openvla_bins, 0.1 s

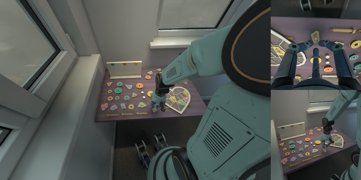R 140 105 630, 0 60 80, -91 -34 25, 17, tips 0 -17 147, 14 9 146, -14 9 146. Base. Camera 632, 0 -61 -79

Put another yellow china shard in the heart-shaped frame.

128 130 130 128 128 128 31 128 128 128 128 128 128 128 128 128 128 128 128
